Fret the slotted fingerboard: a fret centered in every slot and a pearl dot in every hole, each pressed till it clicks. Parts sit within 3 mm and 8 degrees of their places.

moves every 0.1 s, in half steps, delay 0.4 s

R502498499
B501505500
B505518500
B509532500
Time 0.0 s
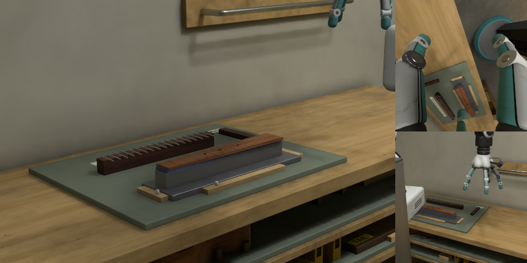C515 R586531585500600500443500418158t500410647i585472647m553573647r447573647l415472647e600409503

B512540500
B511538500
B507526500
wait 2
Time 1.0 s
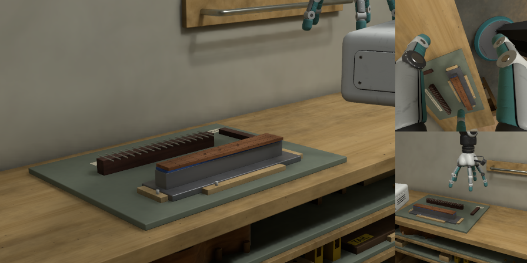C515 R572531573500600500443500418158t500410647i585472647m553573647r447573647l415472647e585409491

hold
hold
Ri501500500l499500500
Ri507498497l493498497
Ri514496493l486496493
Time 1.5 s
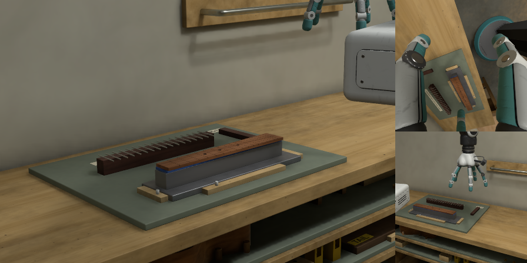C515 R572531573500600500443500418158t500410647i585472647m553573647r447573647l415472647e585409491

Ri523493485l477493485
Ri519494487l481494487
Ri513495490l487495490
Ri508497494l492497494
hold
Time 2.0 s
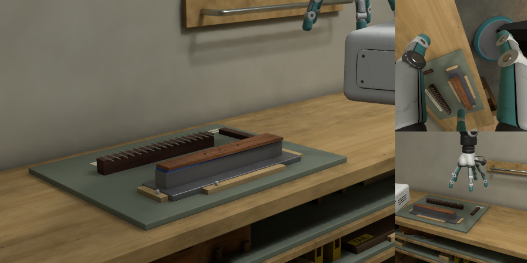C515 R572531573500600500443500418158t500410647i594470643m553573647r447573647l406470643e585409491

hold
R485508495505502497500t500503500m498498500r502498500
R466520490509506492500t500506500m496495500r504495500
R447530486513510487500t500509500m495493500r505493500
R434538484518512484500t500510500m494492500r506492500
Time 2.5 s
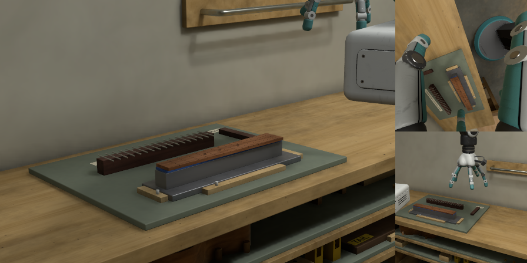C515 R572531573500600500443500418158t500410647i613463629m553573647r447573647l387463629e585409491

R424546483522512482500t500510500m494491500r506491500
R417550480521514480500t500507500m494491500r506491500
R415550480522514482500t500506500m494491500r506491500
R415550480523514481500t500505500m494491500r506491500
R420548481522514482500t500506500m498497500r502497500
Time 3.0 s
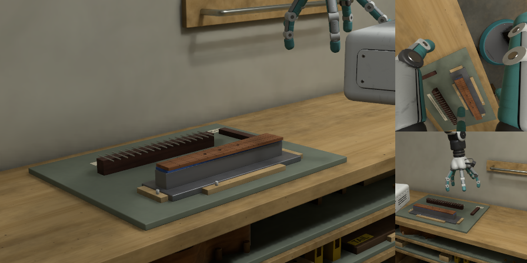C515 R559538570511599511438516424142t500421647i611464631m546564647r454564647l389464631e581410491

R427544481521514485500t500507500m498497500r502497500
R444534485516512488500t500503500m500500499r500500499
R459524487511508491500t500504501i500500499m495493500r505493500l500500499
R480514494507504496500t500498500i502500498m499500500r501500500l498500498
Rt500501499m499499500r501499500
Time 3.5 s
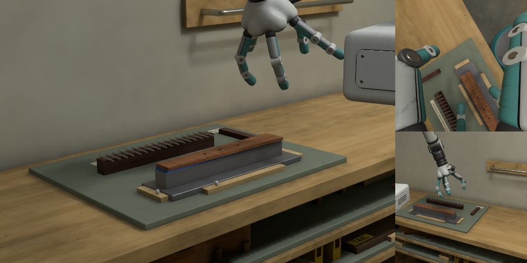C515 R537552566532591528434542437118t500431647i611464631m539553647r461553647l389464631e562416497

R503498501t500502499i503499497m499498500r501498500l497499497
Rt500515499i501499499m492489499r508489499l499499499
Rt500501500i503499497m500501500r500501500l497499497
Rt500499500m502503500r498503500
hold
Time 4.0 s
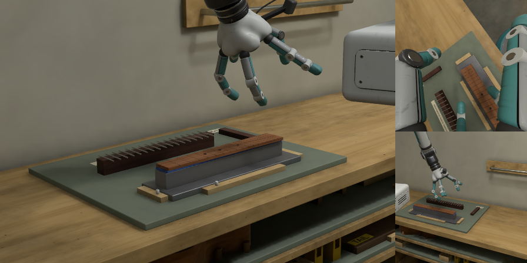C515 R529557564539586533434551444112t500434647i610465632m537551647r463551647l390465632e551423499

R504498500i504499496l496499496
hold
hold
hold
R501498502
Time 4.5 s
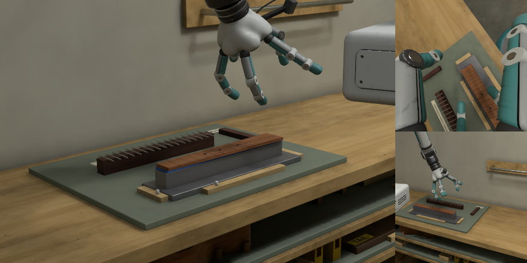C515 R529557564538586533434550444109t500437647i610464632m536550647r464550647l390464632e551422499

R500498504
R498498508
R494498513
R493498519
R492498521502500499500
R490498522
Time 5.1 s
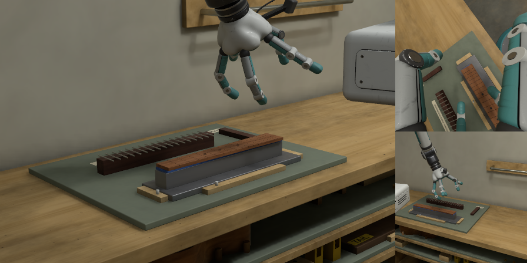C515 R529556565538586533434550444110t500437647i611464631m537551647r463551647l389464631e552423500

R489498523502500499500
R490498525501500497500
R490498525
R490498525502500499500
R490498522
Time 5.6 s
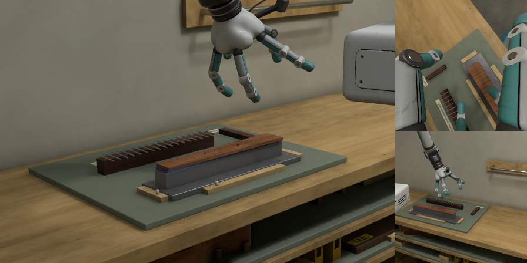C515 R526556570539586533434551445110t500437647i611464631m537551647r463551647l389464631e550425502

R490498522502500499500
R489498523
R489498523502500499500
R489498523
R489498523502500499500
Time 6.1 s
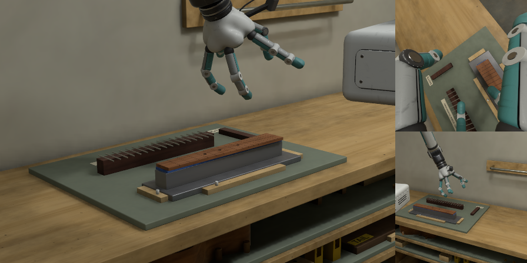C515 R523556577540585534435553445110t500437647i611464631m537551647r463551647l389464631e548428505

R489498523
R491498524502500499500
R490498525
R489498523502500499500
R490498522
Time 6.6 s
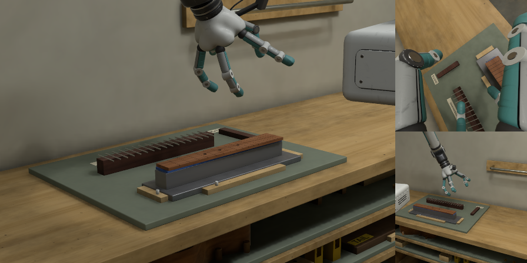C515 R519556583542584535436554446110t500437647i611464631m537551647r463551647l389464631e545432508

R489500523502498499500
R490502525
R490506525502500499500
R489512523
R489518523502500499500
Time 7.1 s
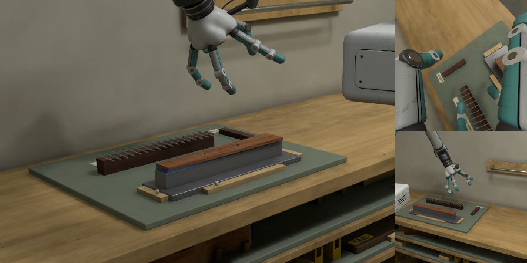C515 R516556590542583535436555446110t500437647i611464631m537551647r463551647l389464631e543436512

R490524522502500499500
R490528522502500499500
R490532522502500499500
R491538520
R494544513
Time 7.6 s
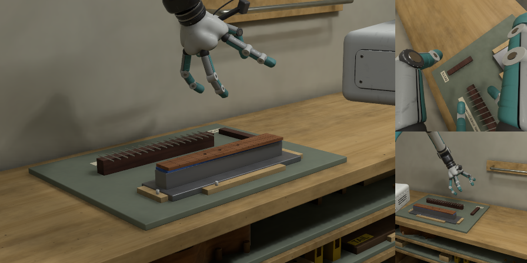C515 R512559597543582536437557447110t500437647i611464631m537551647r463551647l389464631e540443516

R496550509
R499552506
R501540502
R502524499
R502510499502500499500
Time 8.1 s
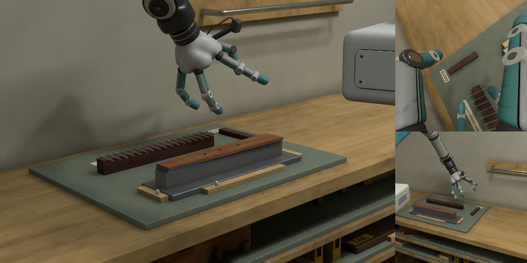C515 R510570602544582536437557447110t500437647i611464631m537551647r463551647l389464631e536454520

hold
hold
hold
hold
R499504498
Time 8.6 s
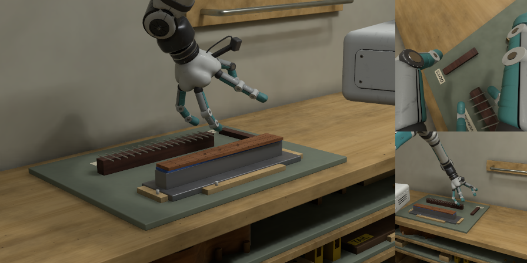C515 R509578603545581537438558448110t500437647i611464631m537551647r463551647l389464631e534461523

R497512499
R500514500
R500510500
R502508499
R503506498499498503500t500502500i502499498m499499500r501499500l498499498
R503506498498500504500t500505500i501499499m498497500r502497500
R503504501495500508500t500502500i502499498m499499500r501499500
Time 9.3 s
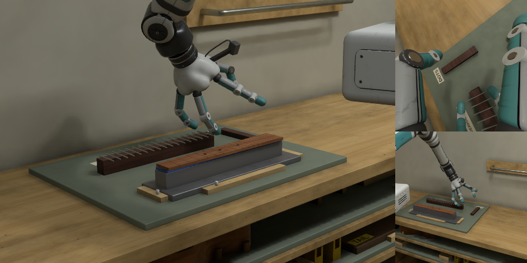C515 R509581603545581537438558448110t500437647i611464631m537551647r463551647l389464631e533463523

R503504501492500510500
R503504501492500510500t500509500i499500500m495493500r505493500l501500500
R502506499495500508500t500501500i501500499m499499500r501499500l499500499
R502504499t500505500i500500499m497496500r503496500
R502502499t500497500m501501500r499501500l497499498
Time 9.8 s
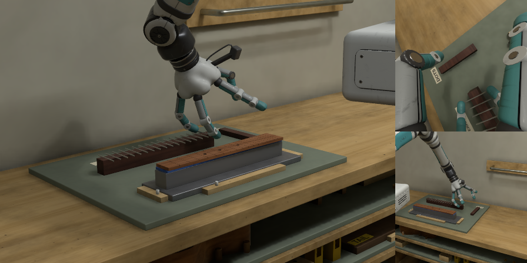C515 R509583603542583536436555446105t500440647i612464630m536549647r464549647l388464630e534463524

Ri504499496l496499496
R502496499i504499496m501502500r499502500l497499497
R502494499i504499496l498499498
R502490499i504499496m500501500r500501500
R503484498
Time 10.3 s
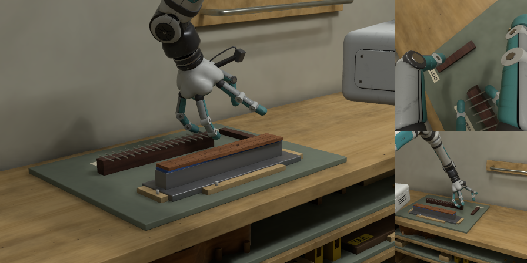C515 R508584603538587532434550444098t500444647i609465633m534546647r466546647l390464632e535463525

R513468490i504499496
R523456481
R534458472
R544468464
R549480458
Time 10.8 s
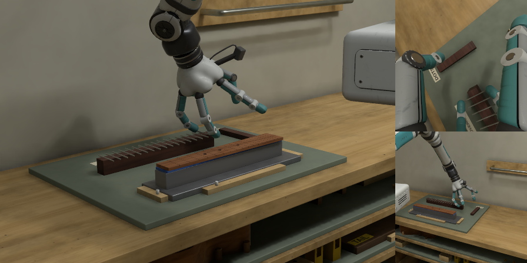C515 R509583603538587532434550444101t500442647i609465632m535548647r465548647l387463629e536461524

R552488454
R557494451
R558498450
R557500451
R555500452
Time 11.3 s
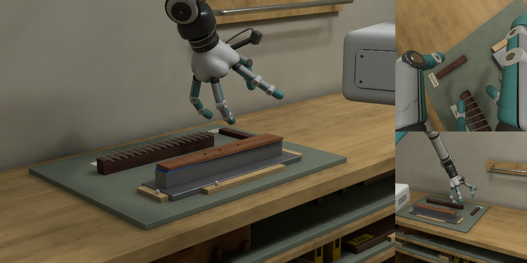C515 R518574595538587533433550444101t500442647i610465632m535548647r465548647l387463629e541447520

R551500457
R545502463
R537504468
R528508476
R516512488
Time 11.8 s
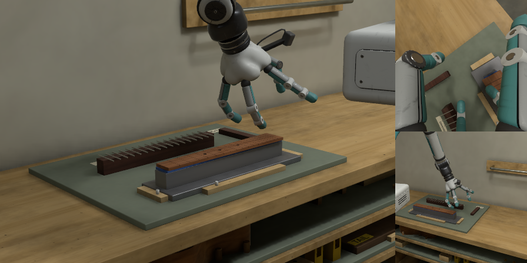C515 R533574582538587533433550444101t500442647i610465632m535548647r465548647l387463629e547437515

R507516496
hold
R502504499
hold
R502498499
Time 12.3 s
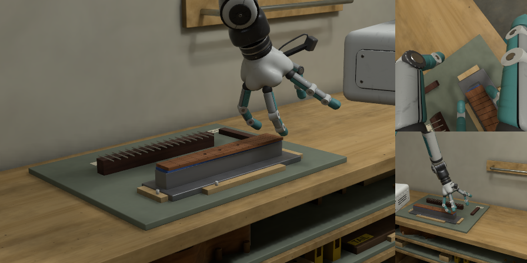C515 R541575575538587532433550444101t500442647i610465632m535548647r465548647l387463629e550433514

hold
hold
R502494499
R500488500t500498500m501501500r499501500
R490482511t500495500m502503500r498503500
R476482522501500497500
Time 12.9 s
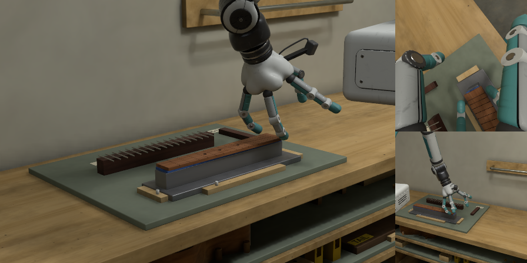C515 R541577575538587532434550444101t500442647i610465632m535548647r465548647l387463629e549434514

R460486534502500496500
R451490542502500496500
R444492551503500498500
R439496554505500497500
R436496556504498495500
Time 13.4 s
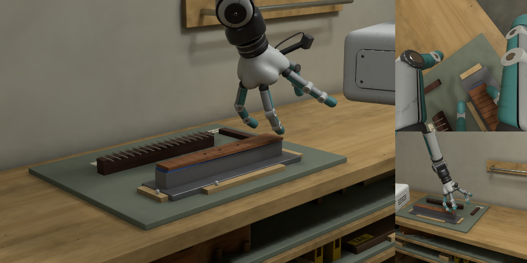C515 R539575576538587532434550444106t500439647i610465632m536549647r464549647l387463629e549434514

R437498555504498495500
R443504552
R448510546503500498500
R459522537503500498500
R469532526
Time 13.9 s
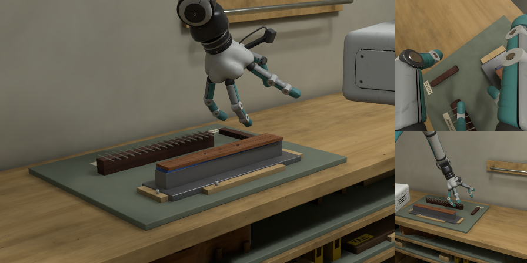C515 R524573589542584535436554446109t500437647i610465632m537550647r463550647l387463629e541444518

R483530515
R496520505
R502508499503500501500
R503500498
hold
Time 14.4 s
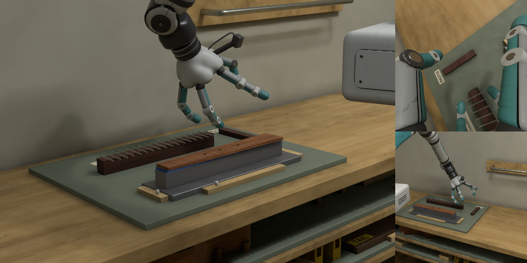C515 R509578602544582536438557447109t500437647i610465632m537550647r463550647l387463629e535460522

hold
R503504501498500501500
R503508501497500502500
R502508499
R502506499t500502500m499499500r501499500
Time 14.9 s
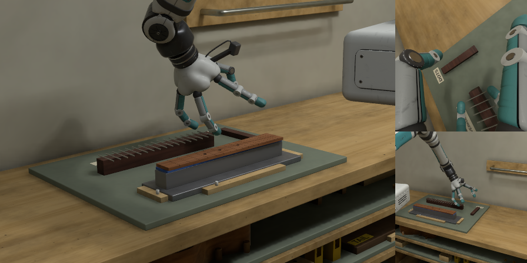C515 R509580603544582537438558448109t500437647i610465632m537550647r463550647l387463629e534462523

R503506498498500504500t500504500i503499497m498497500r502497500l501500501
R503504498495500508500t500502500m499499500r501499500
R504504500492500510500t500504500m498497500r502497500
R503506501490500511500t500509499i502499498m495493499r505493499
R503506501t500501500i503498497m499499500r501499500
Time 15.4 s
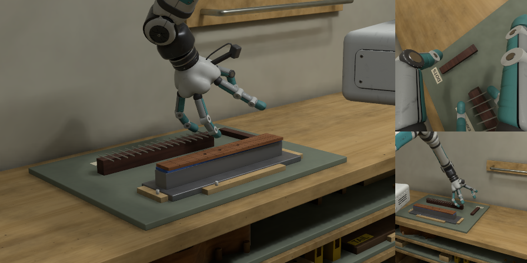C515 R509582603544582536437557447109t500437647i610465632m537550647r463550647l387463629e534463524

R502504499t500504500m498497500r502497500
Rt500497500m501502500r499502500l500500499
hold
Rt500498500m500502500r500502500l499500499
Ri501500499
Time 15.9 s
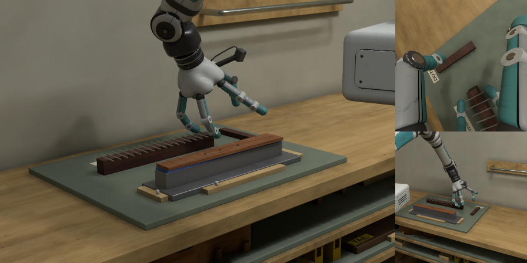C515 R509584603537587531433549444095t500445646i609465633m533545646r467545646l388463630e536462525

hold
hold
R502496499
R502494499m499501500
R502490499
R503484498
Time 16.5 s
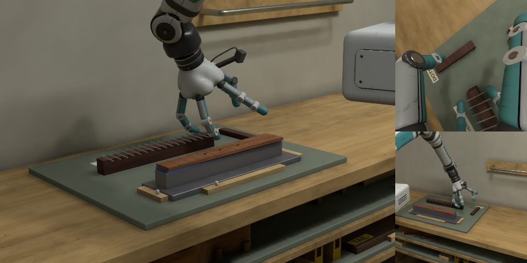C515 R509585603537587531433549444100t500443646i611464630m534547646r466547646l387463629e536463525

R513468490
R523456481
R534458472m499500501r501500501
R542466465
R548478459
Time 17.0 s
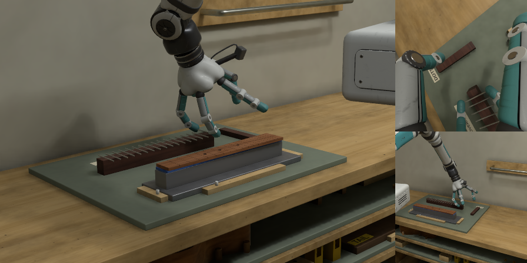C515 R509582602537587531433549444100t500443646i611464631m534547646r466547646l387463629e536461525

R552488454m499499500
R557496451r502500500
R558498450500500500500m499498499r502500499
R558498450
R555498452r500499499
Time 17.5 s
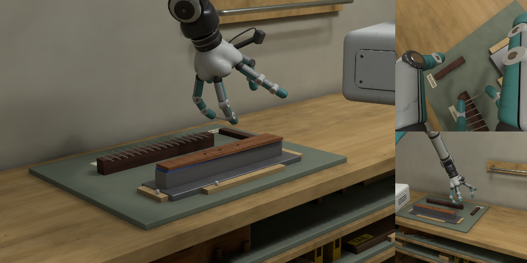C515 R518574595537587531433549444100t500443646i611464631m534548647r466547647l387463629e541447520

R551500457m501500500
R544504461m501501500
R535506469r499500500
R529508478
R516512488
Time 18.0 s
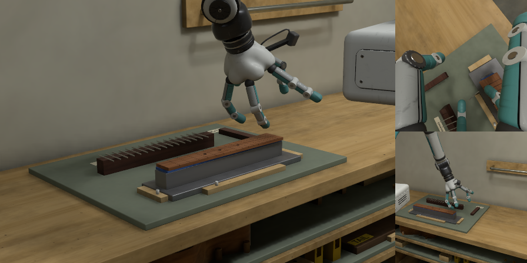C515 R534574581537587532433549444098t500443646i611464631m533546646r468547646l387463629e547436515

R507514496
R502510499
hold
hold
hold
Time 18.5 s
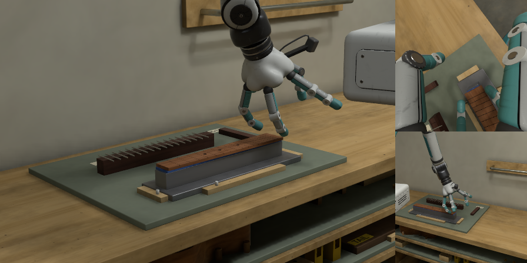C515 R541576575537587531433549444098t500443646i611464631m534546646r467546646l387463629e550433514

R502494499
R500488500
R498484504500506504500
R495484508500514507500
R491488512502520511500
R485492514501526513500
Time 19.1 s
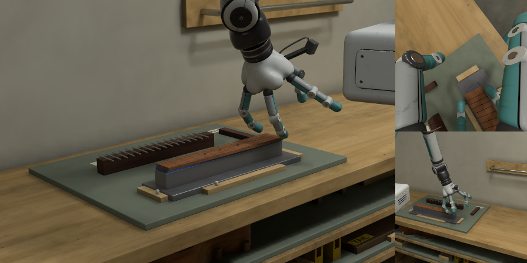C515 R541577575537587531433549444098t500443646i611464631m534546646r467546646l387463629e550434514

R483496515502530515500
R482498516502534515500
R482500516501534516500
R481502514502534518500
R481506512502530515500
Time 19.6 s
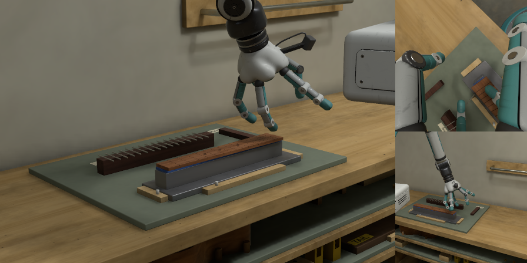C515 R538574577534590526420542457098t500443646i611464631m534546646r467546646l387463629e551433515

R483508510501528513500
R486514508502522511500
R489524505502516508500
R494536501501510506500
R500544500
